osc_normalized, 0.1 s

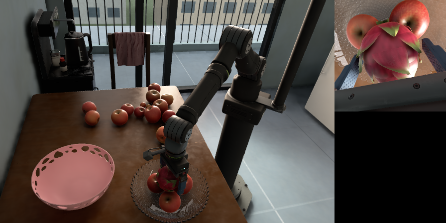R 56 717 848, 0 1 -100, 87 -48 0, 110. Camera -196 1263 1569, 38 -72 -58, -85 -52 7

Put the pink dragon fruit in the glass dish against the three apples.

[0.000, 0.000, 0.024, 0.000, 0.000, 0.000, -1.00]
